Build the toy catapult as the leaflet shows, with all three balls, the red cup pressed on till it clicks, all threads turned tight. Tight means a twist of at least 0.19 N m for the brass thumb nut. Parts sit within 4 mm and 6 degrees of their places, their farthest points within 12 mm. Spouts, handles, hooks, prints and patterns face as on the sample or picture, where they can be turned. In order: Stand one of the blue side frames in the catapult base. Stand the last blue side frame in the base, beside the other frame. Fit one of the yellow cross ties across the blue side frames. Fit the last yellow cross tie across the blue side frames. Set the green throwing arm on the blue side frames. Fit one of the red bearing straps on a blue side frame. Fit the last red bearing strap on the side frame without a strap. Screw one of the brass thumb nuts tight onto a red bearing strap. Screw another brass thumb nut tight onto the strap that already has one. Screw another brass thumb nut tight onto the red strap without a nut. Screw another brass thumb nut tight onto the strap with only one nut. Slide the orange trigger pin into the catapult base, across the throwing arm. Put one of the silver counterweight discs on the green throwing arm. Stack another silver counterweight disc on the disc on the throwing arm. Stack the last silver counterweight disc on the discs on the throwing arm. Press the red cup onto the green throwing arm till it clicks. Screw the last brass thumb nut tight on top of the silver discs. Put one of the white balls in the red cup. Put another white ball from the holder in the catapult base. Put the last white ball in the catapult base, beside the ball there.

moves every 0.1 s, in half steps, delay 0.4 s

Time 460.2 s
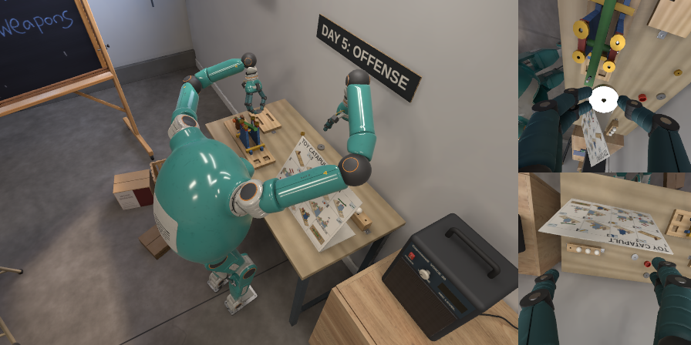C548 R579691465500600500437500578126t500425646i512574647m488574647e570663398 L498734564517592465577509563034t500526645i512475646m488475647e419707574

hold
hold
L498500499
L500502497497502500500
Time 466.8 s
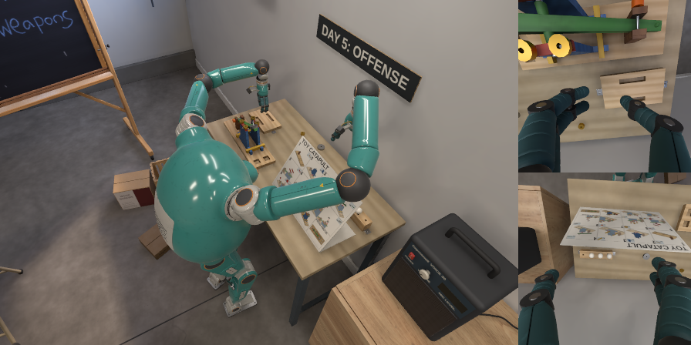C548 R584691446500600500448500585126t500425646i512574647m488574647e566663383 L510753593500600499473501596043t500531645i512471647m488470647e435706576

B502491430
B501491435
B500492444
B501494454
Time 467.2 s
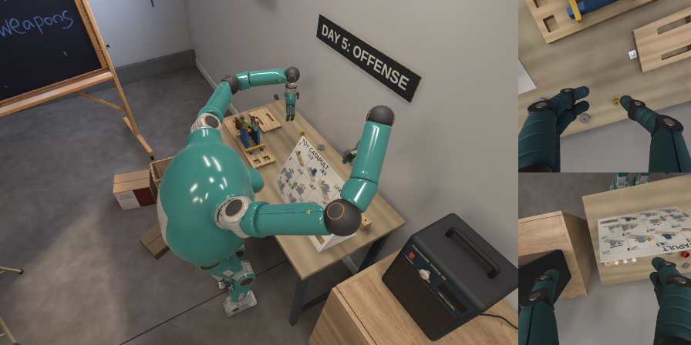C548 R585691414500600500468500595126t500425646i512574647m488574647e554663358 L545753574500600499495501600043t500531645i512471647m488470647e467706573

B501496465
B500497479
hold
hold
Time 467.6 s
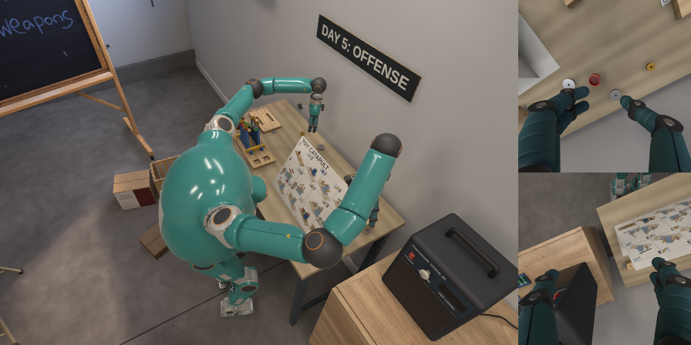C548 R580692388500600500486500599126t500425646i512574647m488574647e539663337 L571752552500600499514501599043t500531645i512471647m488470647e496706566

hold
hold
hold
hold
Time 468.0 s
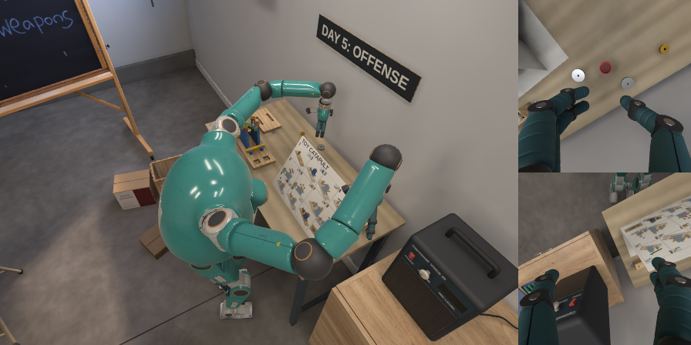C548 R578692380500600500492500600126t500425646i512574647m488574647e532663330 L578752545500600500519501598043t500531645i512471647m488470647e506706561

hold
hold
L502502502t500501500i500499500m500499500
L505514509t500503500i500497500m500497500
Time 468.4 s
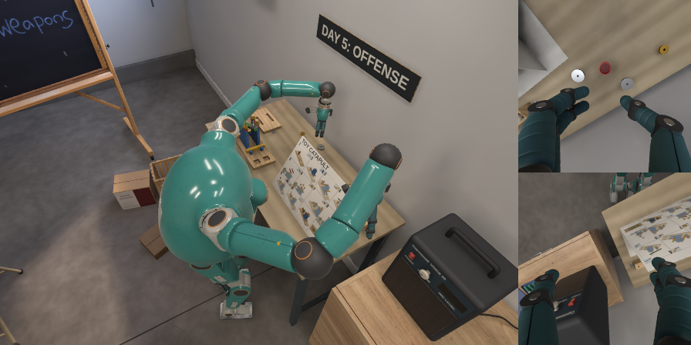C548 R578691381500600500491500600126t500425646i512574647m488574647e532663330 L577753545500600499519501598043t500531645i512471647m488470647e505706561

L510530517
L519554532
L527570545
L531582550500502500500
L531586552
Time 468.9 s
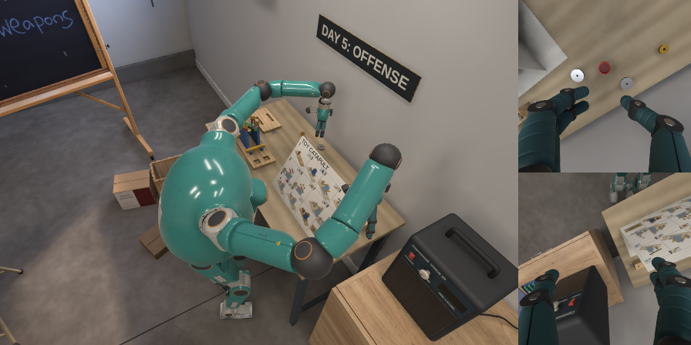C548 R578691381500600500491500600126t500425646i512574647m488574647e532663330 L578754546500600499519501598045t500532645i512470647m488469647e506706561

L527586545
L522580539
L514564524
L505542509
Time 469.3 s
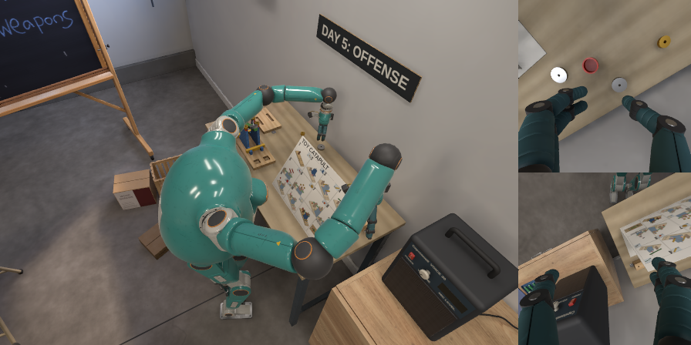C548 R578691381500600500491500600126t500425646i512574647m488574647e532663330 L583768555499600499519501598049t500533645i512468647m488468647e509712559

L502520500
hold
L500500500
hold
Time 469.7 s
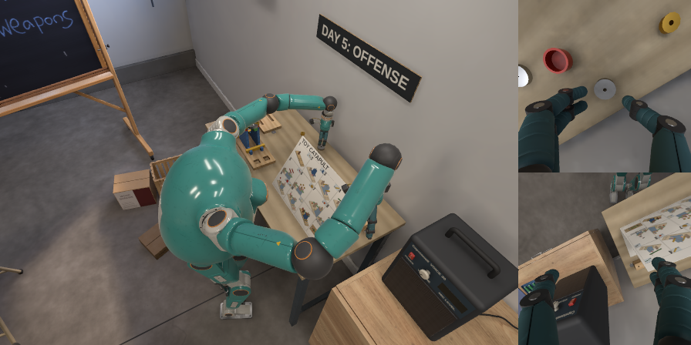C548 R578691381500600500491500600126t500425646i512574647m488574647e532663330 L588785563499600499520501598049t500534645i512468647m488468647e514720554

hold
hold
L500510500
L500520500
L500526498
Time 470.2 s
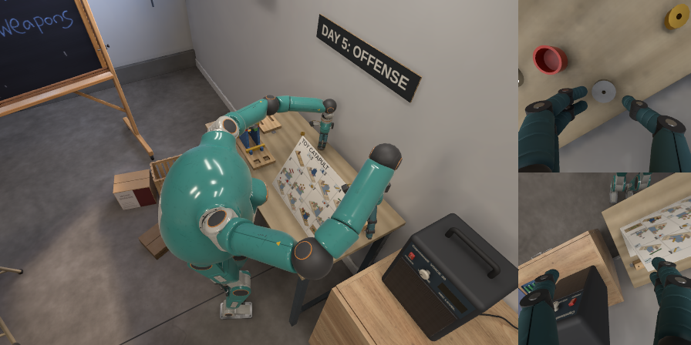C548 R578691381500600500491500600126t500425646i512574647m488574647e532663330 L588787563500600499520501598049t500534645i512468647m488468647e514721554

L502528500
L502526500
L500520500
L500510500
L500504500
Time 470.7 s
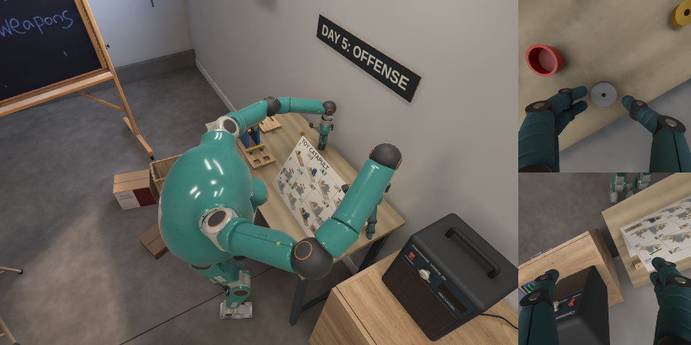C548 R578691381500600500491500600126t500425646i512574647m488574647e532663330 L588791563499600499520501598049t500534645i512468647m488468647e515723553

hold
hold
Lt500496500i500505500m500505500
hold
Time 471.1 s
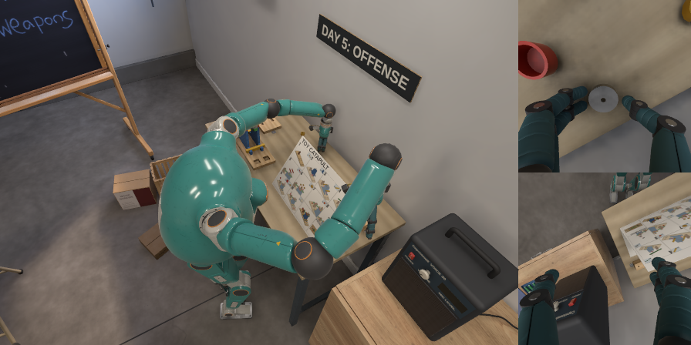C548 R578691381500600500491500600126t500425646i512574647m488574647e532663330 L588795563500600500520501598049t500533645i512468647m488468647e515725552

Lt500495500i500505500
Lt500496500i500505500m500505500
Lt500495500i500505500m500505500
Li500505500m500505500
Lt500495500i500505500m500505500
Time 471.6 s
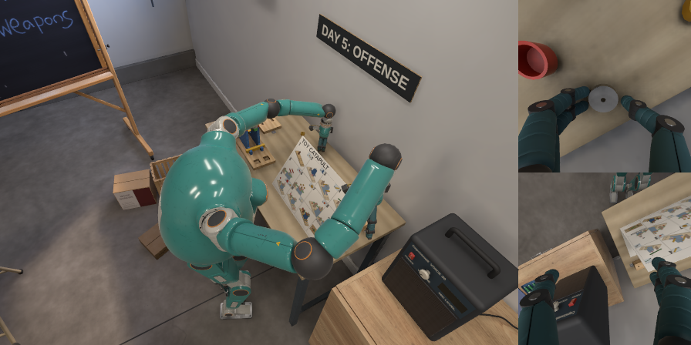C548 R578691381500600500491500600126t500425646i512574647m488574647e532663330 L588795563500600500520500598044t500531645i512472647m488470647e515725552

Lt500501500i500500499m500505500
Lt500499500i500501500m500501500
Lt500493499i500505499m500504499
Lt500487497i500509498m500507498
Lt500484496i500511497m500511497
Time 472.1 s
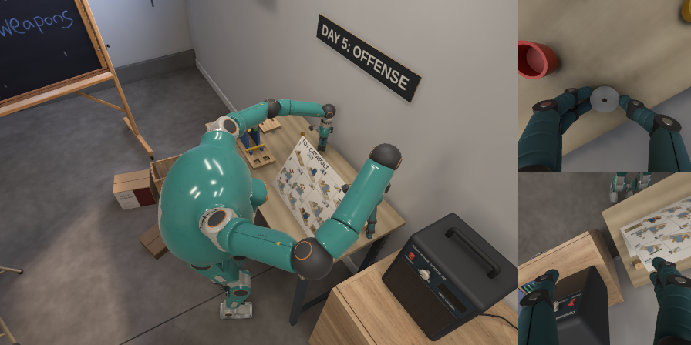C548 R578691381500600500491500600126t500425646i512574647m488574647e532663330 L588795563500600500520500598036t500529645i512475647m488476647e515725552

Li500511497
Li500512497m500511497
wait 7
Le496518498
Le496528496
Le497528492
Le497526490
Le499528490
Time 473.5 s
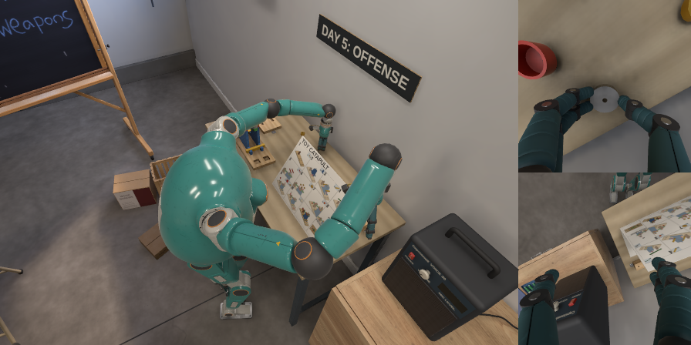C548 R578691381500600500491500600126t500425646i512574647m488574647e532663330 L588795563500600500520500598033t500527645i512477647m488477646e515725552

Le499528490
L500496498
L498484500
L494462501498502498500
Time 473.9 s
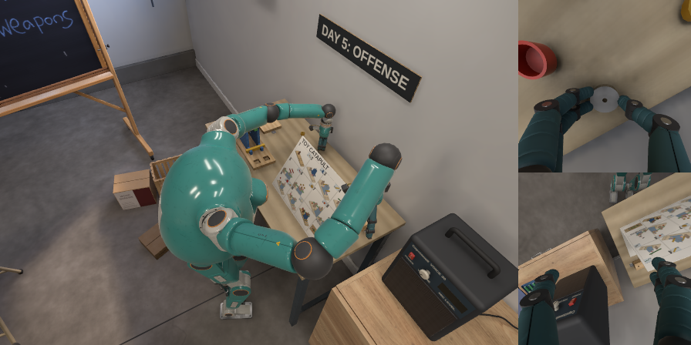C548 R578691381500600500491500600126t500425646i512574647m488574647e532663330 L588795563500600500520500598033t500527645i512477647m488477646e515730551

L486442501
L460438500494508497500e456486536
L434444501492514497500
L413448503490516495500
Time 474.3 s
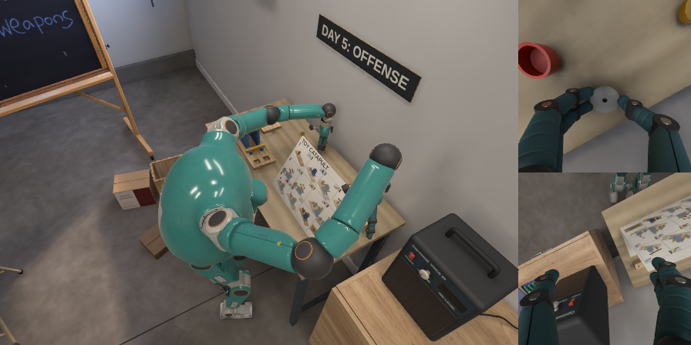C548 R578691381500600500491500600126t500425646i512574647m488574647e532663330 L588792563500600500520501598033t500527645i512477647m488477646e515733550

L403450504488518495500
L399446503487520493500
L399444501487520493500
L403446502489518493500e394450531
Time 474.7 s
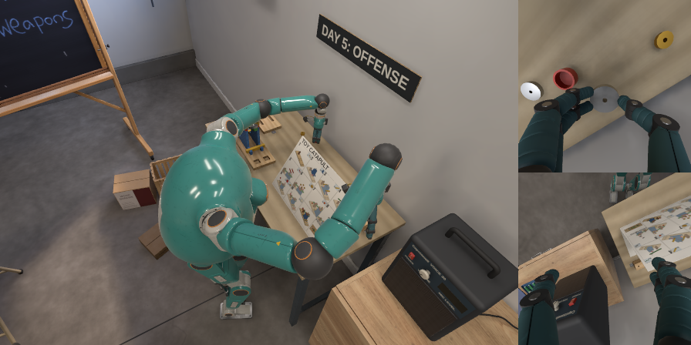C548 R578691381500600500491500600126t500425646i512574647m488574647e532663330 L578780563502600496527503596033t500527645i512477647m488477646e505730558

L411452503491516493500e403454520
L417454501490516495500e414462511
L419452501490516495500e419480503
L417454501491516493500e418504499
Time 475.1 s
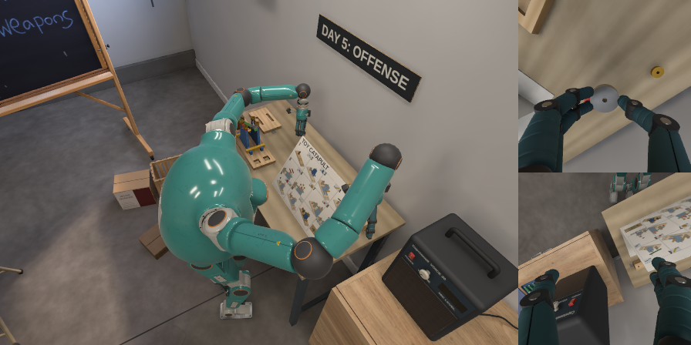C548 R578691381500600500491500600126t500425646i512574647m488574647e532663330 L556768563507599487541509591033t500527645i512477647m488477646e481721569

L411450503491516491500e418522493
Re504506498 L403450504491518493500e419528489
L403438504491518489500e413506487
Re504506498 L397452503491518491500e420514481
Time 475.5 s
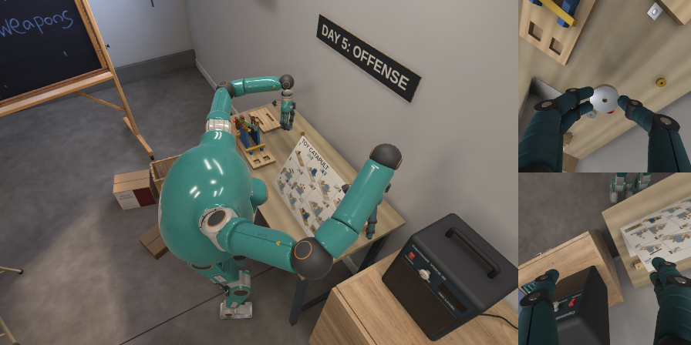C548 R578691381500600500491500600126t500425646i512574647m488574647e532663330 L538758563510597480552512584033t500527645i512477647m488477646e461714572

L403440502491518489500
L403448502491518491500
L413452503491516489500e446510478
L425462502493514491500e440488478
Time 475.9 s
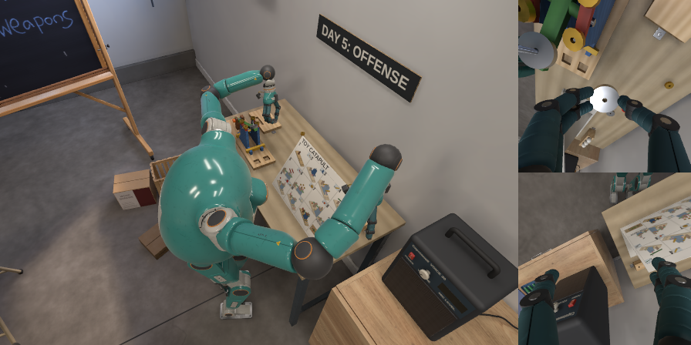C548 R578692381499600500491500600126t500425646i512574647m488574647e532663330 L518747563514595472564513576033t500527645i512477647m488477646e442718570

L450484497494510495500e456484483
L477506491496506498500e469494487
L495524489e475490489
L503534488e475488489
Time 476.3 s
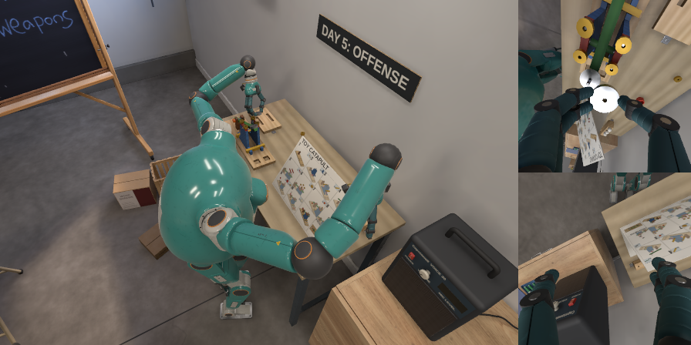C548 R578691381500600500491500600126t500425646i512574647m488574647e532663330 L498736564518592465574511567033t500527645i512477647m488477646e428722565

L505520490e487488495
Le492494497
L500500500
hold
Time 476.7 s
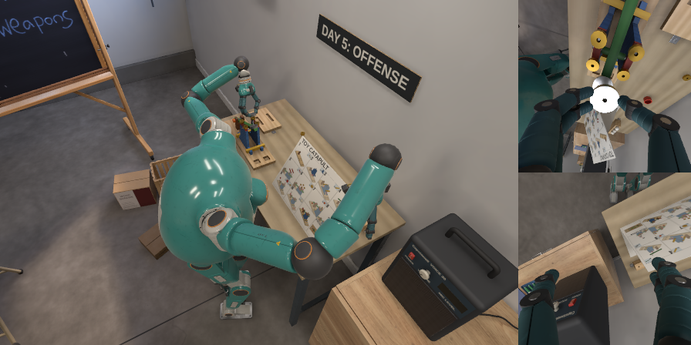C548 R578692381500600500491500600126t500425646i512574647m488574647e532663330 L493738562518591462576511564033t500527645i512477647m488477646e420720562

hold
hold
L498500498
L496500496502502500500e492492497
L497500494e490484497
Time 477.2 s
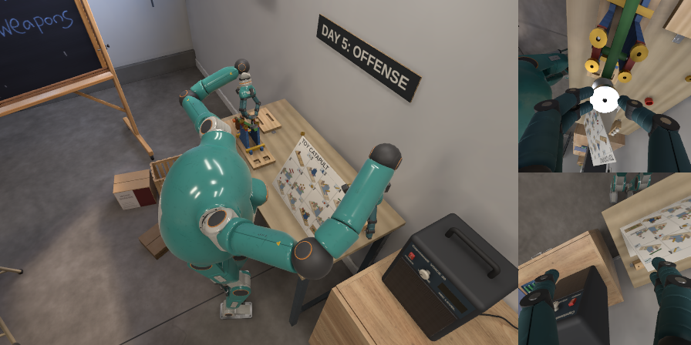C548 R578691381500600500491500600126t500425646i512574647m488574647e532663330 L494740561518591462576511564033t500527645i512477647m488477646e418718561

Le492482497
L500502498
L502508496
L502508496
L500510496
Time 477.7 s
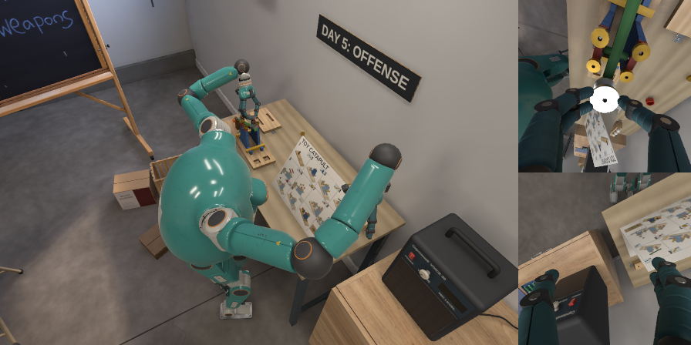C548 R578691381500600500491500600126t500425646i512574647m488574647e532663330 L493740560518591463577511563033t500527645i512477647m488477646e417716561

L500510496
L502510496
L502510496
L502508496
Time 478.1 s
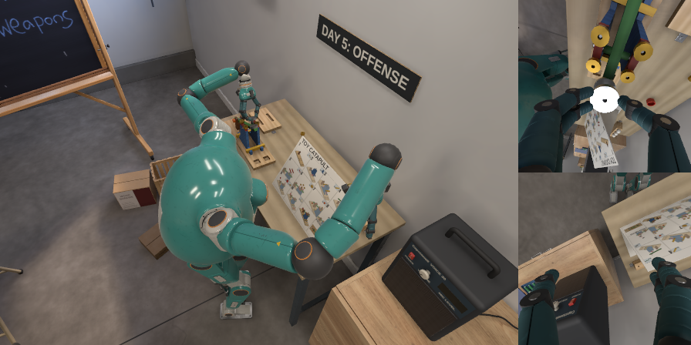C548 R578691381500600500491500600126t500425646i512574647m488574647e532663330 L493741559518591463577511563033t500527645i512477647m488477646e416716560

L502508496
L500510496
L501510494
L503508494
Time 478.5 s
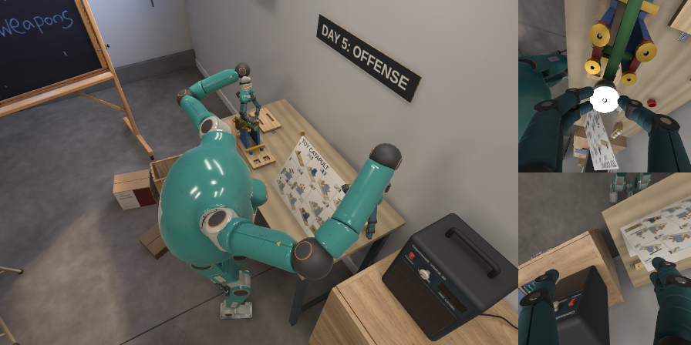C548 R578691381500600500491500600126t500425646i512574647m488574647e532663330 L494744558518591463577511563033t500527645i512477647m488477646e416717560

L502508496
L502510496
L502510496e498496500
L502508496
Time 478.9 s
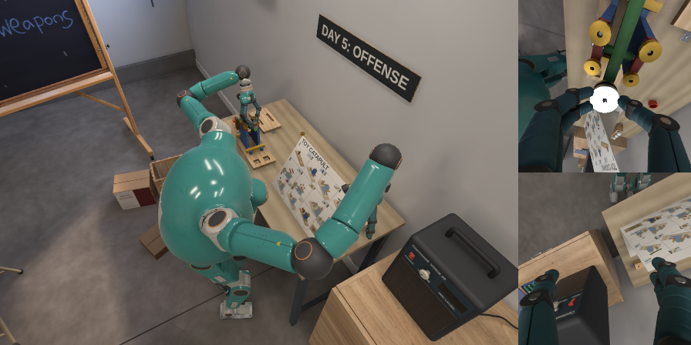C548 R578691381500600500491500600126t500425646i512574647m488574647e532663330 L494746557518591463577511563033t500527645i512477647m488477646e416717560

L500506496
L500504498
hold
hold
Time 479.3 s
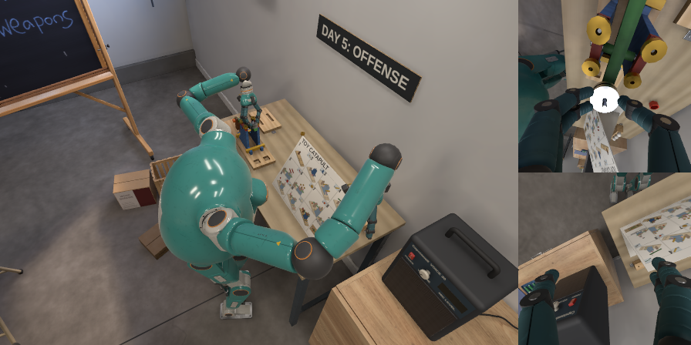C548 R578691381500600500491500600126t500425646i512574647m488574647e532663330 L495748556518591463577511563033t500527645i512477647m488477646e415718559

Lt500492498i500506499m500506499
L500498500t500499500i500501500m500501500
L500498502t500501500i500499500m500499500
L500496502t500502500i500497500m500497500
L497486506t500503500i500496500m500496500
L497476508
L505464507t500501500i500496500m500497500
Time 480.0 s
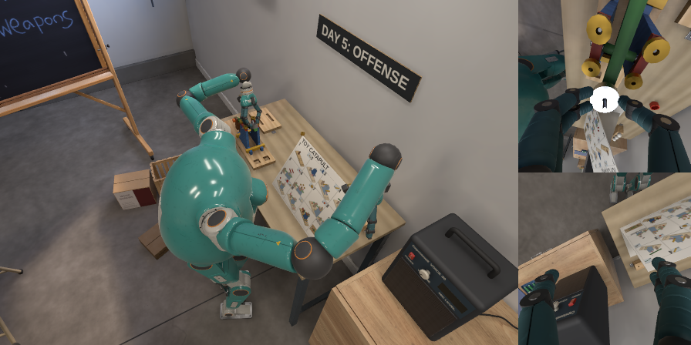C548 R578691381500600500491500600126t500425646i512574647m488574647e532663330 L495748556518591463577511563034t500528646i512476647m488476647e415717559

L518456500
L540464486
L559482472
L572508463
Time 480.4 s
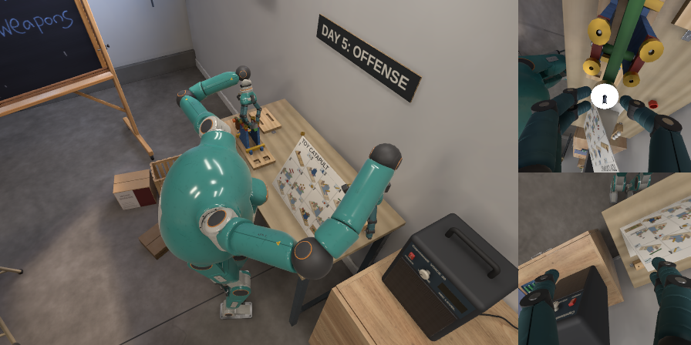C548 R578691381500600500491500600126t500425646i512574647m488574647e532663330 L494746557518591463577511563041t500531646i512473647m488473647e416717560

L577528460
L574534464
L566532467
L549524475
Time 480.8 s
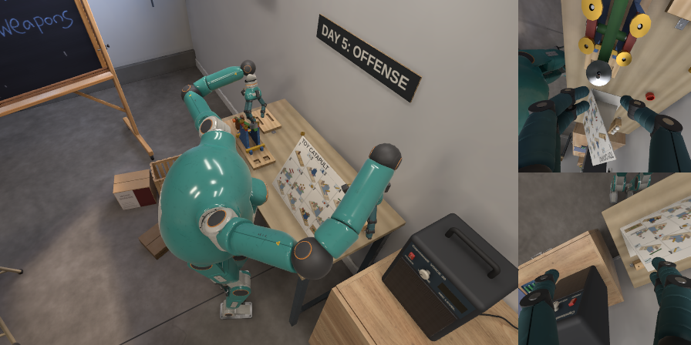C548 R578691381500600500491500600126t500425646i512574647m488574647e532663330 L502739555518591463577511563043t500531646i512470647m488471647e423712564

L530514485
L515508494
hold
hold
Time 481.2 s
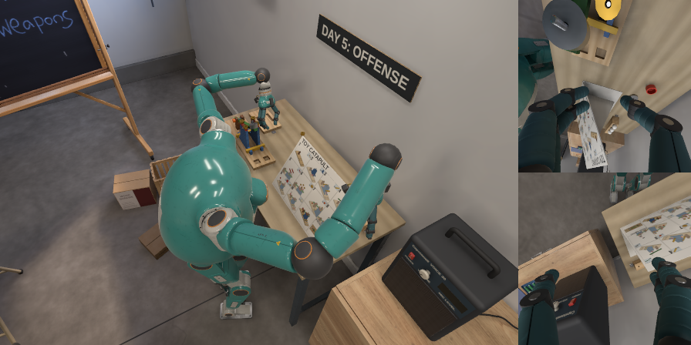C548 R578691381500600500491500600126t500425646i512574647m488574647e532663330 L518745547517591463577511563043t500531646i512470647m488471647e434706569

hold
B499502500
B496509499
B492517498
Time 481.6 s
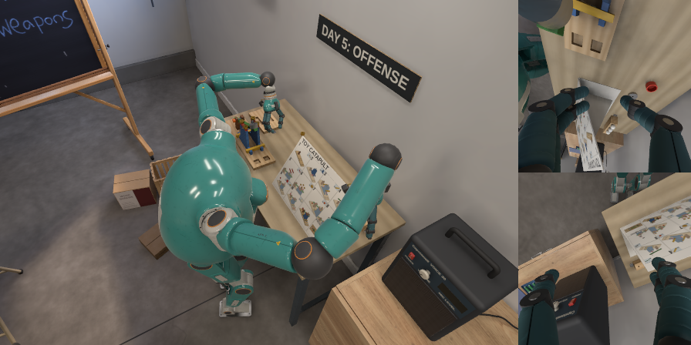C548 R578691381500600500491500600126t500425646i512574647m488574647e532663330 L522747544518591463577511563043t500531646i512470647m488471647e438705569

B490523497
B490522498
B492517498
B496508499
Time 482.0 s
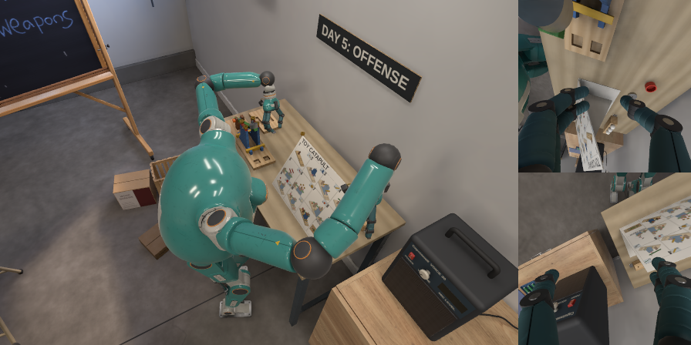C548 R577692382499600500492500600126t500425646i512574647m488574647e531663332 L522747546518591463577511563043t500531646i512470647m488471647e437705571

hold
L503498494
hold
hold
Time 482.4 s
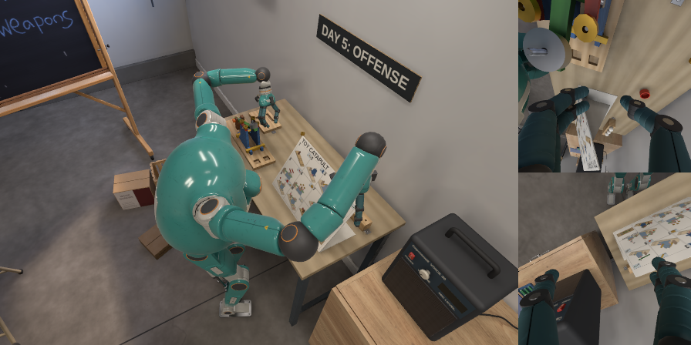C548 R571691391500600500492500600126t500425646i512574647m488574647e526663340 L517747555518591462577511562043t500531646i512470647m488471647e433705579

hold
hold
hold
hold
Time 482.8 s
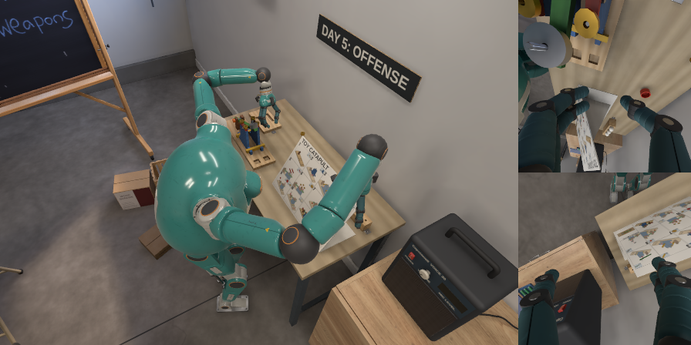C548 R572692390500600500492500600126t500425646i512574647m488574647e525663340 L518747554517591463577511562043t500531646i512470647m488471647e433705580

hold
hold
Le504514500
Le504536502
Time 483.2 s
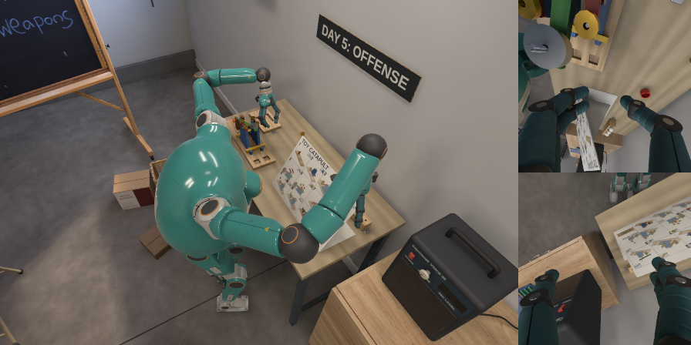C548 R572691390500600500492500600126t500425646i512574647m488574647e525663340 L517747554517591463577511562043t500531646i512470647m488471647e433705580

Le506544503
Le512542501
Le514546501
Le518550498
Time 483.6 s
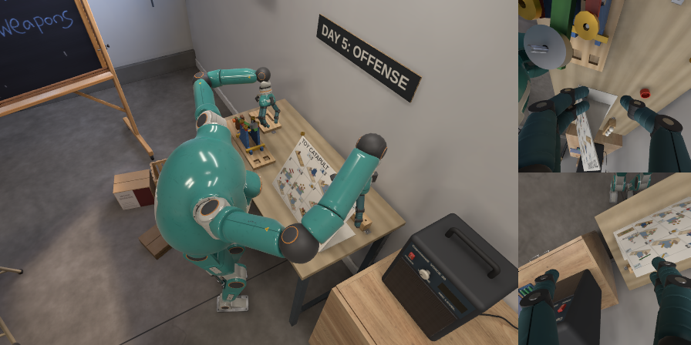C548 R572692390500600500492500600126t500425646i512574647m488574647e526663340 L517747554517591463577511562043t500531646i512470647m488471647e433706580

Le518544498
L504506496502502500500t500503500i500497500m500497500e516534500
L515512491504508498500e522512502
L532514483508516497500e529492507
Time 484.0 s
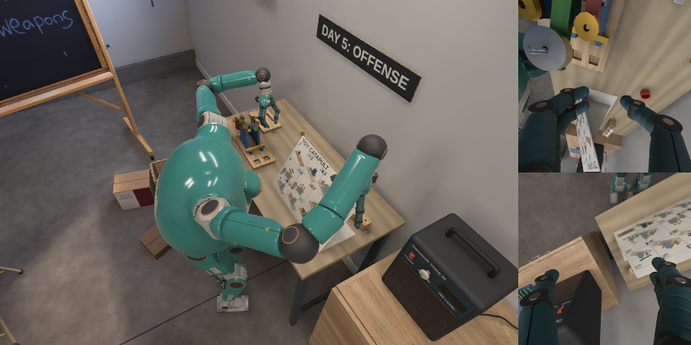C548 R572692390499600500492500600126t500425646i512574647m488574647e526663340 L517747554517591463577511562043t500531646i512470647m488471647e436716580

L547522476513524495500
L553534471515530495500
L559532468515532493500
L559532468515530493500
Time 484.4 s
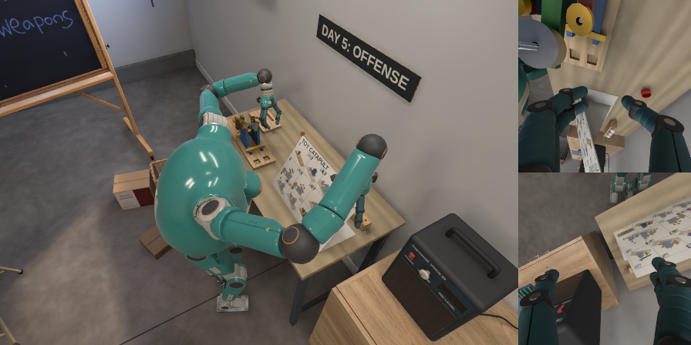C548 R572691390500600500492500600126t500425646i512574647m488574647e526663340 L520748553517592464580508559048t500533646i512468647m488469647e440723580

L555532469515528495500
L551530471513528495500
L551528475513528495500
L549528475510528497500
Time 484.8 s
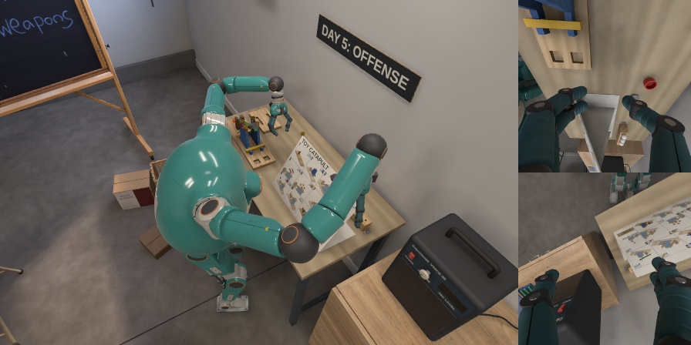C548 R572691390500600500492500600126t500425646i512574647m488574647e525663340 L531755547513595471591500541049t500534646i512467647m488468647e451715582

L551530473512528499500
L555532469512530499500
L558532465512532497500
L558532465514532499500
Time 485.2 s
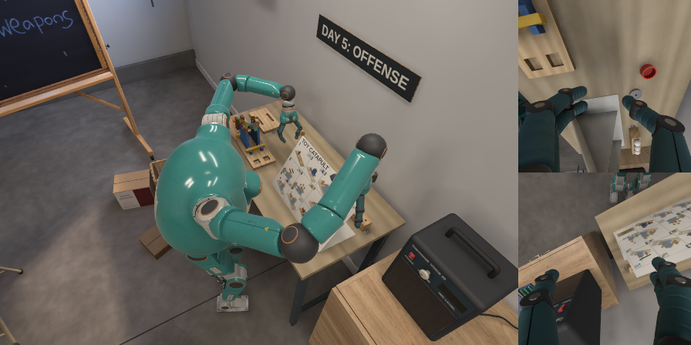C548 R572691390500600500492500600126t500425646i512574647m488574647e525663340 L543762541510597479598495520049t500534646i512467647m488468647e466708582

L557532467514532501500
L557532469512532501500
L557534469512534501500
L557534469512534501500
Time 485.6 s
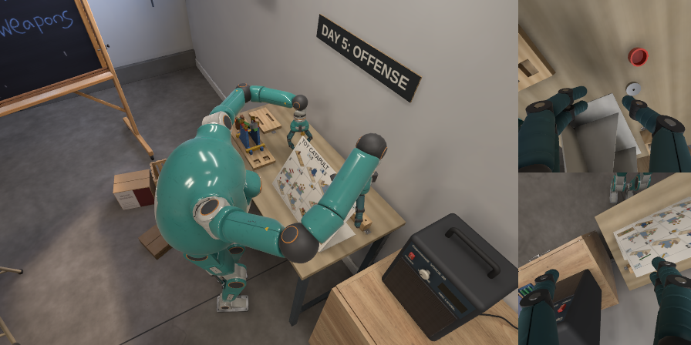C548 R572691390500600500492500600126t500425646i512574647m488574647e525663340 L554769535506599486600493497049t500534646i512467647m488468647e483720578

L553538471510530501500
L547544474510526501500
L532546481508518501500
L515538491504508500500
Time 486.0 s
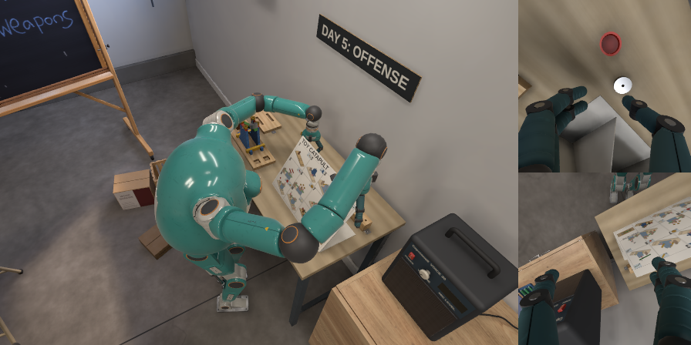C548 R572691390500600500492500600126t500425646i512574647m488574647e525663340 L567776528501600494596497471049t500534646i512467647m488468647e500728569

L504524498500502500500
hold
hold
L500500500
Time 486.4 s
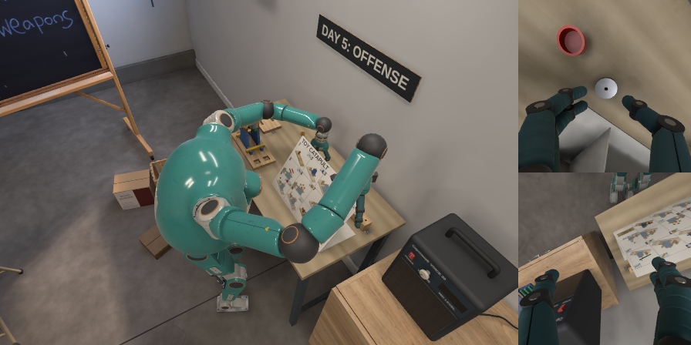C548 R572691390500600500492500600126t500425646i512574647m488574647e525663340 L576785523499600501590501456049t500534646i512467647m488468647e510732560

hold
L500508500
L500518498
L500526498
L502528498
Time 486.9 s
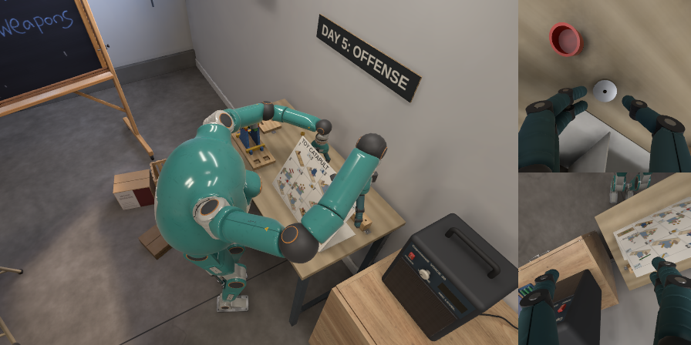C548 R572691390500600500492500600126t500425646i512574647m488574647e525663340 L576787523499600500589501455049t500534646i512467647m488468647e511733559

L500528498
L500522498
L500514500
hold
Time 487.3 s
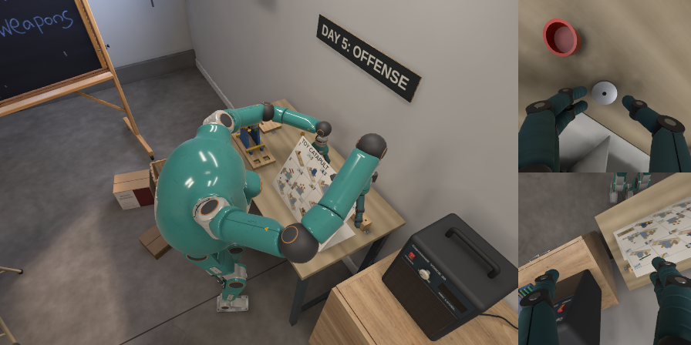C548 R572691390500600500492500600126t500425646i512574647m488574647e525663340 L576790523499600500589501455049t500534646i512467647m488468647e510734558

hold
hold
Lt500498500i500502500m500502500
Lt500495500i500506500m500506500
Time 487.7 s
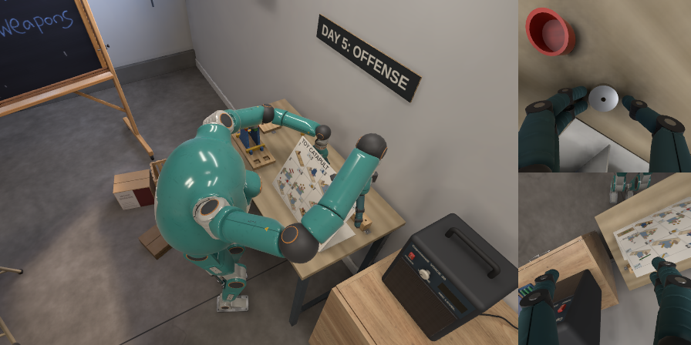C548 R572691390500600500492500600126t500425646i512574647m488574647e525663340 L576795523499600500589501455049t500534646i512467647m488468647e510736558

hold
Lt500494500m500506500
Lt500494500i500506500m500506500
Lt500494500i500506500m500506500
Lt500494500i500506500m500502500
